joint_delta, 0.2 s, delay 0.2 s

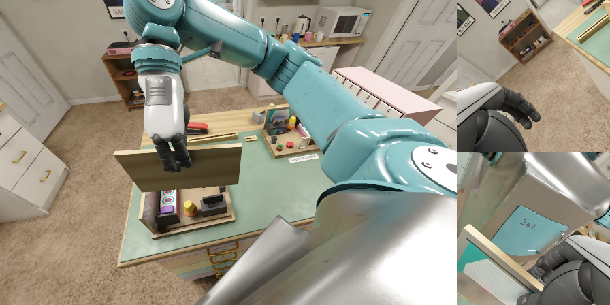R joints 96 39 -64 110 133 -97 -58, 324 -123 307, 1 0 -100, -77 63 -1, 4, tips 15 36 125, 24 55 126, 7 56 126. L joints 115 85 -106 133 74 -58 33, 418 299 196, 0 -1 -100, -94 35 -1, 60, tips 15 -9 125, 24 -84 125, 7 -84 125. Torso joints 318. Base. Head -42 47. Camera 124 -53 533, 51 -46 -73, -67 -74 0

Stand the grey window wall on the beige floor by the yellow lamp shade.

R393490434552394544402496t503514496i498492497m499494497 L498500498500497503501499t500499500i500501500m500501500 T502 B500500500
